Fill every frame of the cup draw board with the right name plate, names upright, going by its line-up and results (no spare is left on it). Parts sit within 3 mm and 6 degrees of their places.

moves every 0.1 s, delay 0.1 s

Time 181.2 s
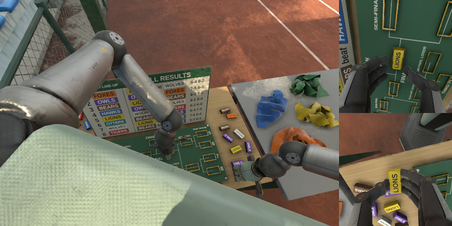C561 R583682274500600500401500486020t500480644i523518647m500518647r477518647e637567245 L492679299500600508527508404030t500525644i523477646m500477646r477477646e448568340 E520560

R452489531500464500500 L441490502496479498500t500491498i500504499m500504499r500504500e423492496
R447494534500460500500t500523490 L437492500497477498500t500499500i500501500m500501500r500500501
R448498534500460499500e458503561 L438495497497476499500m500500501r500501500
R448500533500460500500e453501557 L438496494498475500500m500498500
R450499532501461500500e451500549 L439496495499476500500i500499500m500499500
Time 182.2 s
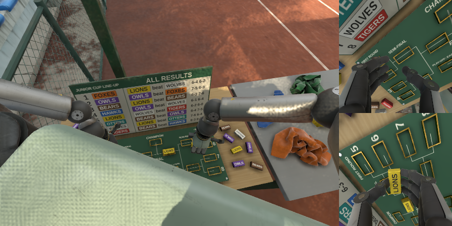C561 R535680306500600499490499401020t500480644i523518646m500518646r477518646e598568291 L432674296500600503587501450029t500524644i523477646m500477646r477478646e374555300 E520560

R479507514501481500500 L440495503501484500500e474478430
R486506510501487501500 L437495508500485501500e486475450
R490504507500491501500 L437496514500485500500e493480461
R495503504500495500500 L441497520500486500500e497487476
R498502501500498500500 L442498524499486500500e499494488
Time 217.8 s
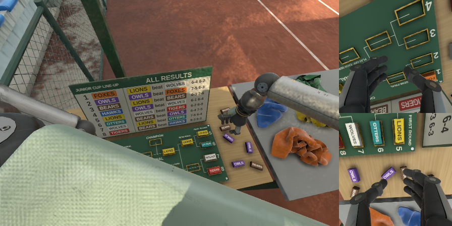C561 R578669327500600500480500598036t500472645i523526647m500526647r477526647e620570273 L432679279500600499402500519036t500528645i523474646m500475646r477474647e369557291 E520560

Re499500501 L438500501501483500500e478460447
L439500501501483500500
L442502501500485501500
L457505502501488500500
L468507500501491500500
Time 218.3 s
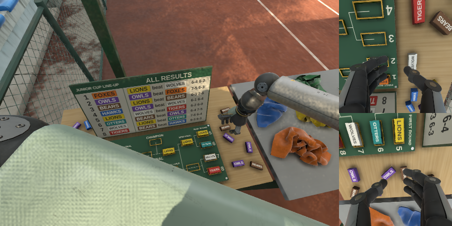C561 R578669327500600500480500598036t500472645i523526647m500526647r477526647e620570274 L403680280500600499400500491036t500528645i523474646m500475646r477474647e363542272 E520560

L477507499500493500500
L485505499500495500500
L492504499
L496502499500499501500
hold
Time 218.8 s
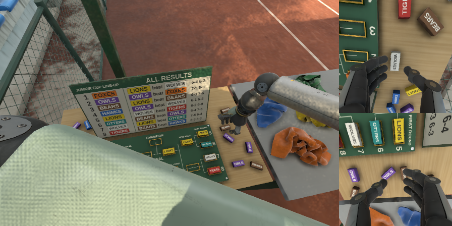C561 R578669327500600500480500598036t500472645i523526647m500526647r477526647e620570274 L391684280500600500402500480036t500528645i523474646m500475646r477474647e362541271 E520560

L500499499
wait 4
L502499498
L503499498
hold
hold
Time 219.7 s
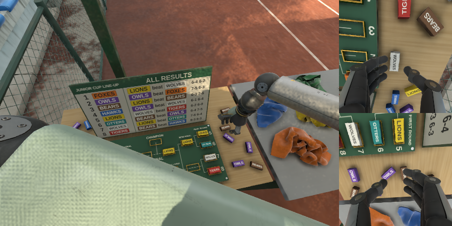C561 R578669327500600500480500598036t500472645i523526647m500526647r477526647e620570274 L391684280500600500402500479036t500528645i523474646m500475646r477474647e362541271 E520560

L500501499
L501508499
L503516499501499500500
Re499500501 L503518499e505516522
L501516500500500500500t500499500i500501500m500501500r500502500e505514520
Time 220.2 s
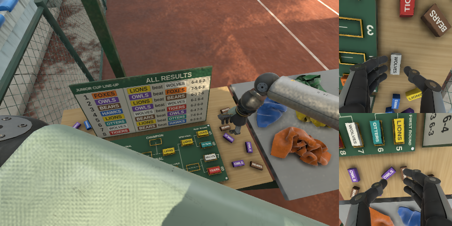C561 R578669327500600500480500598036t500472645i523526647m500526647r477526647e620570274 L392689280500600500402500479036t500528645i523474646m500475646r477474647e363544274 E520560

L501511499t500496500i500505500m500504500r500505500
L501506499t500492500i500508500m500508500r500509500
Lt500490500i500504500m500504500r500505500
Lt500496500i500505500m500504500r500505500
Lt500501500i500504500m500504500r500504500
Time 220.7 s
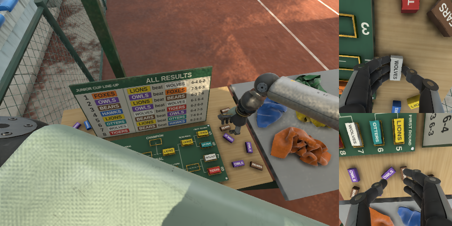C561 R578669327500600500480500598036t500472645i523526647m500526647r477526647e620570274 L392693280500600500402500479024t500522645i523480646m500480646r477480647e364549280 E520560

Lt500490496i500507498m500506499r500507498
Lt500477490i500512496m500511496r500512495
L501497499t500468483i500515494m500514494r500515493
L501485498t500470485i500514494r500515494
L503472498500501500500t500471486i500515494m500514495r500516494
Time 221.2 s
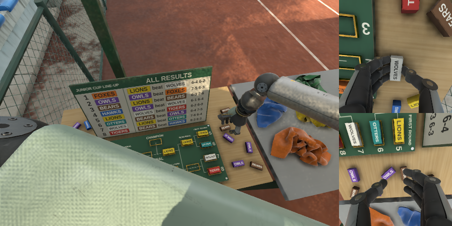C561 R578669327500600500480500598036t500472645i523526647m500526647r477526647e620570274 L392692280500600500402500479020t500520644i523482646m500482646r477482646e364549280 E520560

L514471498500505500500i500516494m500515495
L529477498500511500500t500471486r500517494
L546485498500516500500
L558490498500519500500
L565495498500521500500
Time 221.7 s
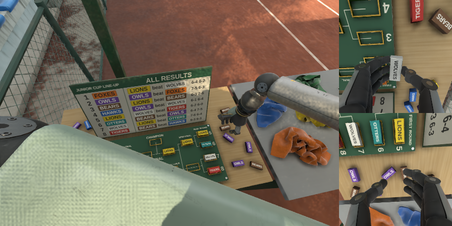C561 R578669327500600500480500598036t500472645i523526647m500526647r477526647e620570274 L410680280500600500400500501020t500519644i523482646m500482646r477482646e364546278 E520560

L566498498500521500500t500473487
L566500498500521500500
L565500497500521500500
L564499497500521500500
L561499498500520501500
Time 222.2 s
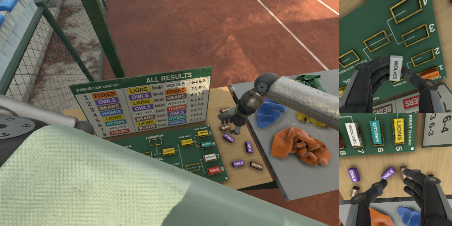C561 R578669327500600500480500598036t500472645i523526647m500526647r477526647e620570274 L442680279500600500407501537020t500519644i523482646m500482646r477482646e374566296 E520560

L561499499500519501500e579552554
L559500499500518501500e585541546
L560500497500519501500e591530539
L561499496500520500500e596510536
L563499497500520500500e602489534
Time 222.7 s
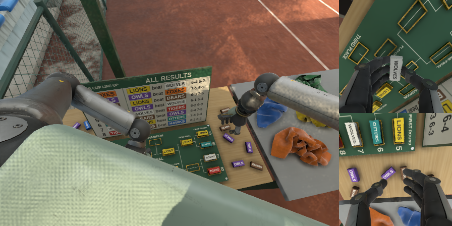C561 R578669327500600500480500598036t500472645i523526647m500526647r477526647e619570273 L475680279500600500426501568020t500519644i523482646m500482646r477482646e414591322 E520560

L564499498500521501500e603475526
R500499499 L564499497500521501500e590475511
L565499497500521500500e574482498
L559500496500520499500e561482493
L551502497500518499500e550484491
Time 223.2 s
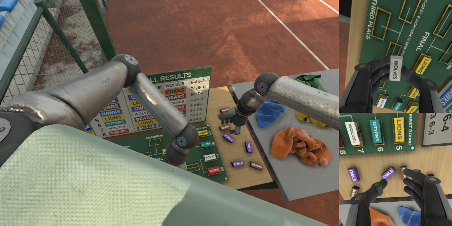C561 R577669327500600500480500598036t500472645i523526647m500526647r477526647e619570273 L513680279500600500461500592020t500519644i523482646m500482646r477482646e471580332 E520560

L541504498500514500500
L531506499499510500500
L521506499499507499500
L513505500500505499500t500474488m500515494r500516494
L507502499500503499500
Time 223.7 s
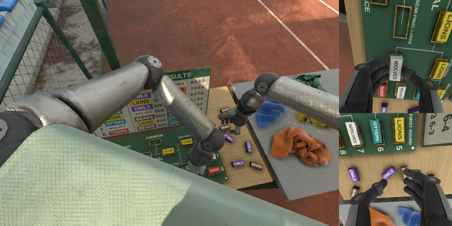C561 R577669327500600500480500598036t500472645i523526647m500526647r477526647e619570273 L529683279500600500479500598020t500519644i523482646m500482646r477482646e484579327 E520560

L503501499
hold
hold
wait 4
L497500499501501500500
hold
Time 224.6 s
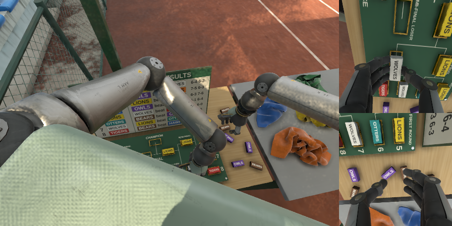C561 R577669327500600500480500598036t500472645i523526647m500526647r477526647e619570273 L530683279500600500480500598020t500519644i523482646m500482646r477482646e484579327 E520560

L498499500500500500500
hold
hold
L500507499498500500500
L501513499496500500500
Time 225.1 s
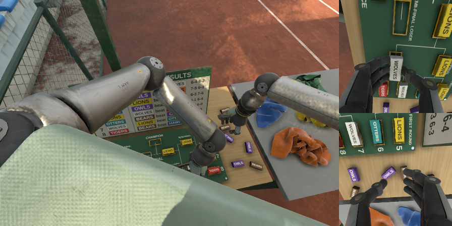C561 R577669327500600500480500598036t500472645i523526647m500526647r477526647e619570273 L530684279500600500481500598020t500519644i523482646m500482646r477482646e484580326 E520560

L500513499
L499510500499500499500t500480492i500512496m500512496r500512496
L499507499t500493498i500504499m500504499r500504499
L499505500t500501500i500499500m500499500r500499500
hold
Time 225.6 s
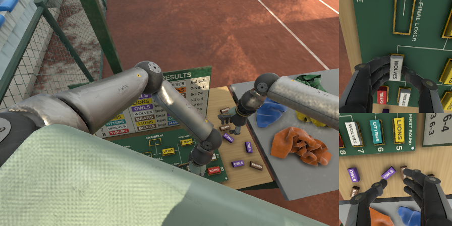C561 R577669327500600500480500598036t500472645i523526647m500526647r477526647e619570273 L530690279500600496481504598021t500520644i523482646m500482646r477482646e482583326 E520560

Lt500500499i500499500m500499500r500499500
Lt500500499i500499500m500499500r500498500
Lt500502499i500497500m500497500r500496500
Lt500505500i500493500m500493500r500492501
L499498499t500506500i500492500m500492500r500491500
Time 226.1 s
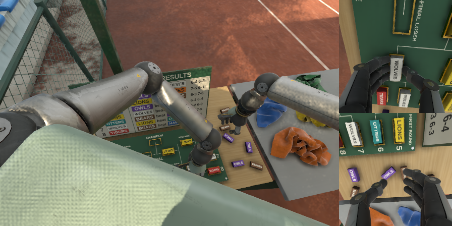C561 R577669327500600500480500598036t500472645i523526647m500526647r477526647e619570273 L530690279501600496481504598026t500523644i523480646m500480646r477479646e482583326 E520560

L499486499t500504501i500493500r500494500
L499472499t500502501i500498500m500498500r500498500
L494466498501500500500r500501500
L489468497502500501500e501480508
L488472497503500501500e504480506
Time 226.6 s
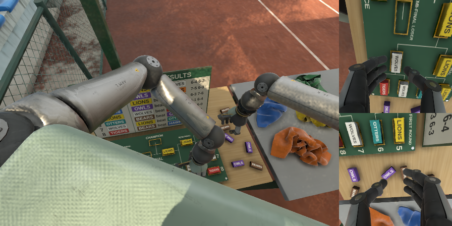C561 R577669327500600500480500598036t500472645i523526647m500526647r477526647e619570273 L529679278501600497481503598037t500528645i523473646m500473646r477473646e482576329 E520560

L490478498e505479505
L492484498501500500500e505480504
L494490498501500500500e505485502
L497495499e503491501
L498497499e500496501
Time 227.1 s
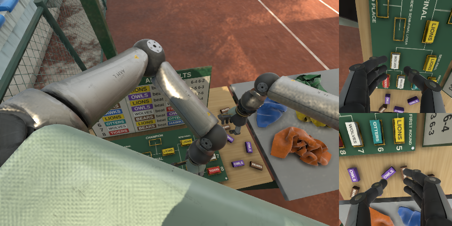C561 R577669327500600500480500598036t500472645i523526647m500526647r477526647e619570273 L525670278500600500481500598037t500528645i523473646m500473646r477474646e485568330 E520560

hold
hold
hold
B498501504
B493504516
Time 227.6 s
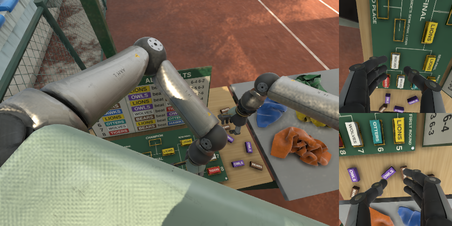C561 R577669327500600500480500598036t500472645i523526647m500526647r477526647e619570273 L525669278500600500481500598037t500528645i523473646m500473646r477474646e485567330 E520560

B486507533
B479510548
B473513560
B471514565
B470514567
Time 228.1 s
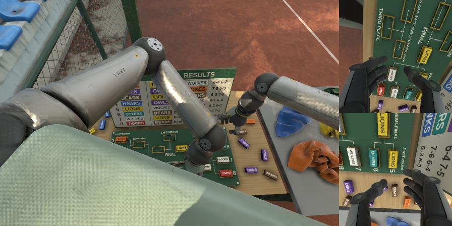C561 R577669326500600500480500598036t500472645i523526647m500526647r477526647e619570273 L524669277500600500481500598037t500528645i523473646m500473646r477474646e485567330 E520560

B473513560
B478511550
B485507536
B491504521
hold
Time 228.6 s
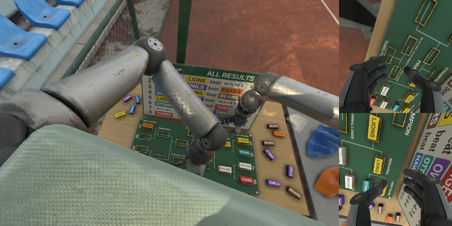C561 R578669327501600500480500598036t500472645i523526647m500526647r477526647e621570274 L525669278500600500481500598037t500528645i523473646m500473646r477474646e488567332 E520560

hold
hold
hold
hold
hold
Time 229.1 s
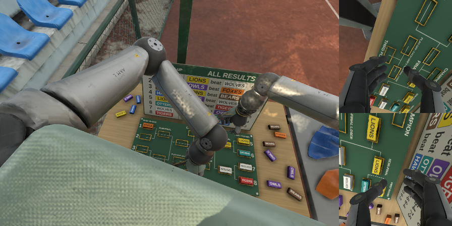C561 R577669327500600500480500598036t500472645i523526647m500526647r477526647e618570273 L525669278500600500481500598037t500528645i523473646m500473646r477474646e484567330 E520560

hold
hold
hold
R510501488500490500500 L483501504500504500500
R521502475500480500500 L465502508500509500500
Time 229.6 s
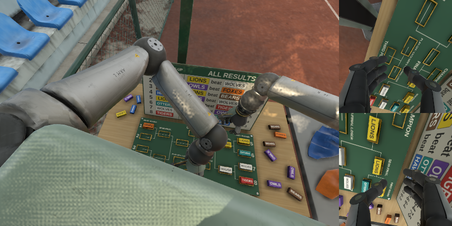C561 R579669325500600500475500597036t500472645i523526647m500526647r477526647e620570272 L522670278500600500483500599037t500528645i523473646m500473646r477474646e483567331 E520560

R530503464500472500500 L450504511500513500500
R536503458501466500500 L440505513500515500500
R539505456500463500500 L437505515500516500500e442493517
R540505456500462500500e524487458 L437505515500516500500e437491513
R540505456500463500500 L437506516500516500500e429491508
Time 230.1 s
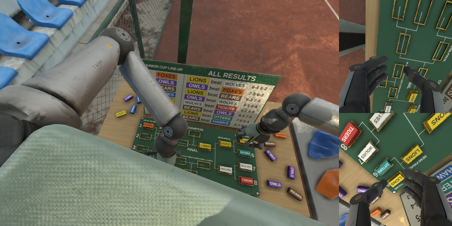C561 R598672306500600500427500568036t500472645i523526647m500526647r477526647e633566255 L495672285500600500508500600037t500528645i523473646m500473646r477474646e462565339 E520560

R540505456500463500500 L436506516500517500500e421489501
R540505455500462500500 L435505515500517500500
R540504456500462500500 L437505515500516500500
R537504458500465500500 L441506514500515500500
R535504461500467499500 L443505513500515500500
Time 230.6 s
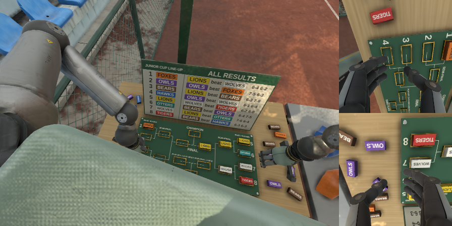C561 R621675282500600500400500505036t500472645i523526647m500526647r477526647e643560229 L461675293500600500537500593037t500528645i523473646m500473646r477474646e418560336 E520560

R535505462500467499500 L445504513500515501500e422491450
R535505463501467500500 L446505513500515501500e426495440
R534505463500468500500 L446506512500514500500e437495435
R531507466500471500500 L451508511501513500500e454499440
R526509472500475500500 L459510509501511500500e471500455
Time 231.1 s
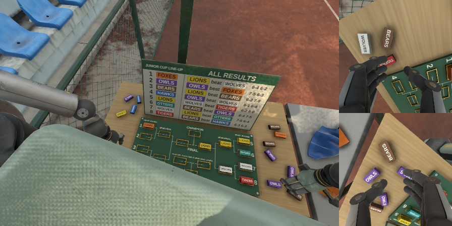C561 R640678263500600500415500447036t500472645i523526647m500526647r477526647e645556209 L432679301500600500560500580037t500528645i523473646m500473646r477474646e378555307 E520560

R522511477500479499500 L467511508500509500500e485500471
R515510485500485500500 L478509506500507500500e492499485
R510507489500490500500 L485507504500505501500e496500492
R505504494501494500500 L491504502500503500500
R502502495500497499500 L494502499
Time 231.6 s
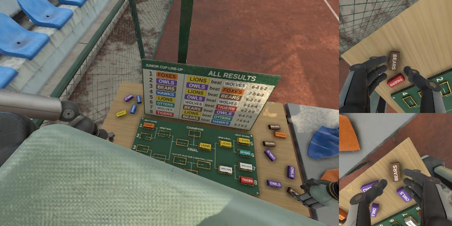C561 R649683253500600500435500424036t500472645i523526647m500526647r477526647e644555202 L418684304500600499571500570037t500528645i523473646m500473646r477474646e368555291 E520560

R500500497
R499499499500499500500 L499500499
hold
hold
hold
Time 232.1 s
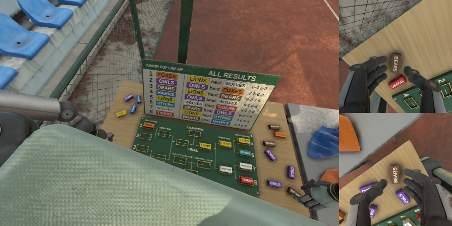C561 R650683253500600500437500423036t500472645i523526647m500526647r477526647e644556203 L417684305500600500571500570037t500528645i523473646m500473646r477474646e368555291 E520560

hold
hold
L500500499
hold
L500500499
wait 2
L501508497
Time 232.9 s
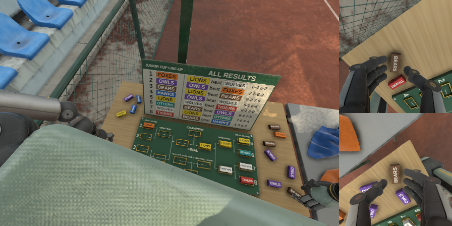C561 R650683253500600500437500423036t500472645i523526647m500526647r477526647e644556203 L417684304500600500571500570037t500528645i523473646m500473646r477474646e368555291 E520560

L502516496500501500500
L501518498e507510511
L500516499t500499500i500501500r500501500e504510506
L499512498t500495500i500504500m500504500r500504500e503508504
L500507500501500500500t500492500i500508500m500508500r500508500
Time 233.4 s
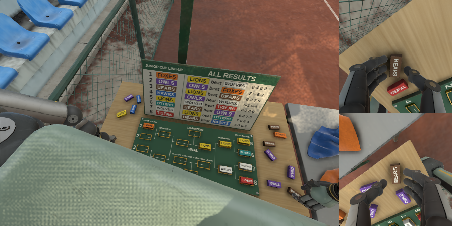C561 R650684253500600500437500423036t500472645i523526647m500526647r477526647e644556203 L418692303500600499572500570036t500527645i523474646m500473646r477474646e372560296 E520560

R500499499 Lt500496500i500506500r500506500
Lt500492498i500504499m500503499r500504499
Lt500499500i500500501m500500501r500500501
Lt500501500i500503500m500502500r500503500
Li500499501m500503501r500499501
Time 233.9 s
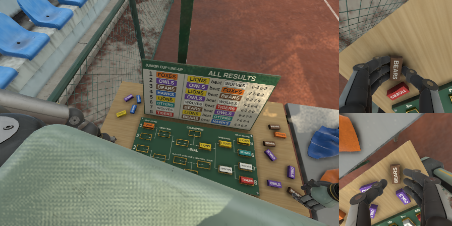C561 R650683253500600500437500423036t500472645i523526647m500526647r477526647e644556203 L418693304500600500572500570025t500521644i523479647m500479646r477479647e372560297 E520560

L499497499m500505500
L499485499t500487496i500506498m500505498r500506498
L502473499500499500500t500474489i500514495m500511495r500514495
L512473499500494500500t500466482i500518493m500515493r500518493
L524478499500489500500t500470484m500516494
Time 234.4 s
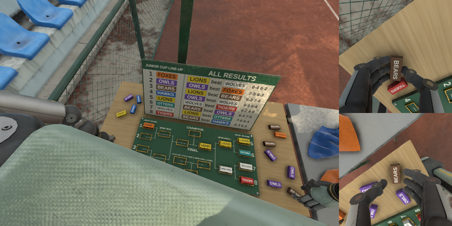C561 R650683253500600500437500423036t500472645i523526647m500526647r477526647e644556203 L419686304500600500570500571021t500520644i523481646m500481646r477481646e369556293 E520560

L539485499500484500500t500471485i500517494m500517494
L550490500500480500500t500472486
L555495499500479500500
L555498499500479500500
L548502498500481500500
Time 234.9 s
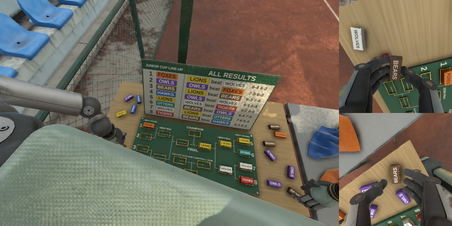C561 R650683253500600500437500423036t500472645i523526647m500526647r477526647e644556203 L443680304500600500543500590020t500519643i523481646m500481646r477481646e383566311 E520560

L540505498500484500500
L531507498500487500500
L523507498500490500500
L514505499500493500500
L508503500500496500500t500473487m500516494
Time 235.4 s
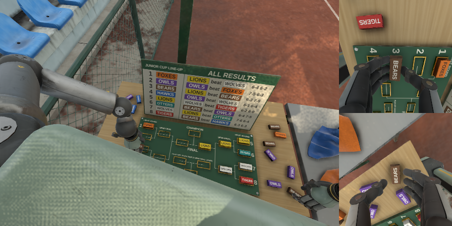C561 R650683252500600500437500423036t500472645i523526647m500526647r477526647e644556203 L461682303500600500521500598020t500519643i523481646m500481646r477481646e397574322 E520560

L504502500500498499500
hold
L499500499
L499500499500500500500
hold
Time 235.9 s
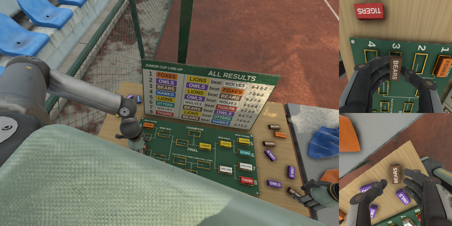C561 R650683252500600500437500423036t500472645i523526647m500526647r477526647e644556203 L464684303500600500517500599020t500519643i523481646m500481646r477481646e400576323 E520560

hold
R498508499 L500506499497500501500
R497516499500501500500 L500512498494500502500
R497518499 L500513499495500502500
R499515500t500501500i500498500m500498500r500497500 L500510500t500479491i500512496m500512496r500513496
R499510498t500505500i500495500m500495500r500494500 L499508499t500493498i500504499m500504499r500504499
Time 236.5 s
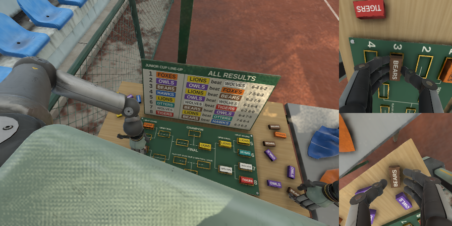C561 R649690252500600499436499423036t500472645i523526647m500526647r477526647e644559207 L464688303498600494517507598020t500519644i523481646m500481646r477481646e403578324 E520560

R499505498t500508500 L498505499t500501500i500499500m500499500r500499500
R499502499t500505500i500495500m500495500r500494500 L499502499
Rt500505500i500494500m500495500r500494500 Li500499500m500499500r500499500
Rt500505500m500495500 Lt500500499i500499500m500499500r500499500
Rt500512496i500494498m500494498r500494498 Lt500502500i500497500m500497500r500497500
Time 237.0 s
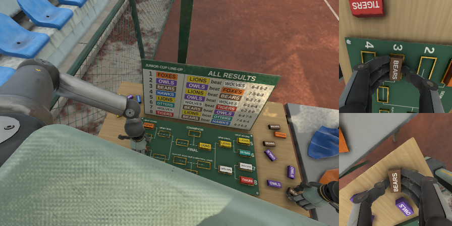C561 R649693252500600500436500423024t500478645i523519647m500519647r477519647e644560209 L464690303498600494517506598024t500521644i523479647m500479647r477479647e404579324 E520560

Rt500523489i500489495m500489495r500489495 Lt500506500i500495500m500495500r500494500
R499497499t500528486i500486494m500487494r500486494 L499498499t500508501r500494500
R499484499t500524489i500488496m500488496r500487495 L499485499t500508501r500496500
R497472500t500524489i500486496m500486496r500485495 L496473499t500504501r500499500
R485471503500498500500t500525488i500485495m500486495 L483476495500503500500t500501501
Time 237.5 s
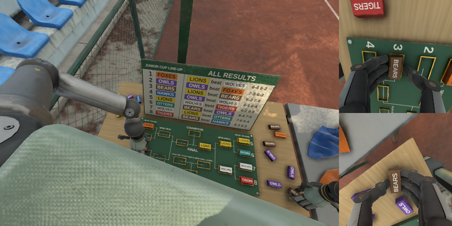C561 R649688252500600500436500423020t500481644i523519646m500519646r477518647e644557204 L464686303498600494517506598036t500528644i523474647m500475647r477474647e402576323 E520560

R471476507500497500500m500485495 L467484490501507499500
R454483510500496500500 L451492486502510499500t500499500e454478471
R441489514500495500500 L439496482502512499500
R438495515500494500500t500524489i500486495m500486495e503505526 L437498482501513498500
R438498515500494500500e503506536 L438500482501513498500
